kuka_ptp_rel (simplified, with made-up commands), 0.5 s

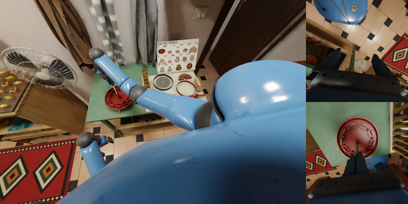R joints -21 53 58 1 -111 -135, 661 4 247, 0 1 -100, -42 -91 -1, 11. L joints 1 -17 127 0 -110 -1, 320 220 73, 0 0 -100, 0 100 0, 94. Torso joints 678. Base. Head -28 61. Camera 89 -30 826, 43 -23 -87, -47 -88 0

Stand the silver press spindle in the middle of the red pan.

R: PTP_REL {A1 -0.06, A2 -0.10, A3 0.14, A4 -0.17, A5 0.17, A6 -0.41}
R: GRIP(0.3)
L: PTP_REL {A1 0.09, A2 0.03, A3 -0.06, A4 0.02, A5 0.02, A6 -0.08}
